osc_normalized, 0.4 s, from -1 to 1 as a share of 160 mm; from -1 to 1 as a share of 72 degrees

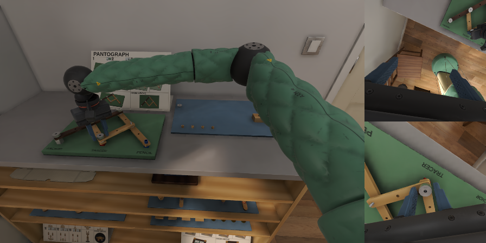R 673 242 67, 0 -1 -100, -56 83 0, 34. L 548 542 485, 0 0 -100, 0 -100 0, 110. Base. Head -6 34. Camera 149 -3 467, 82 -10 -57, -11 -99 1

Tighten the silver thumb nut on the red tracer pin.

[0.001, -0.001, -0.002, 0.000, 0.001, 0.039, 0.38, 0.000, 0.000, 0.000, 0.000, 0.000, 0.000, -1.00, 0.000, 0.000, 0.000, 0.000, 0.000]
